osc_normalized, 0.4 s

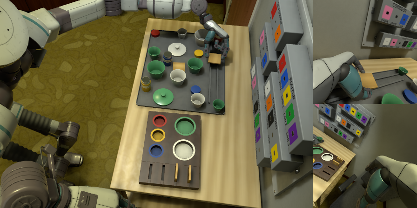R 576 -395 321, 0 0 -100, 100 0 0, 119, tips 21 -14 152, 30 130 154, 6 130 155. L 900 432 63, -4 -69 -73, -100 8 -2, 34, tips 21 -20 153, 21 -94 155, 9 -55 80. Base. Camera 727 -524 1060, -7 54 -84, 99 12 -1

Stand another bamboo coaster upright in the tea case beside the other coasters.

[0.000, 0.000, 0.000, 0.000, 0.000, 0.000, -1.00, 0.000, 0.000, 0.000, 0.000, 0.000, 0.000, 0.000, 0.000, 0.000, -0.138, -0.464, 0.236, 0.183, -0.165, -0.278, 0.68, 0.000, 0.000, 0.000, 0.000, 0.000, 0.000, 0.000, 0.000, 0.000, 0.000, 0.000, 0.000]
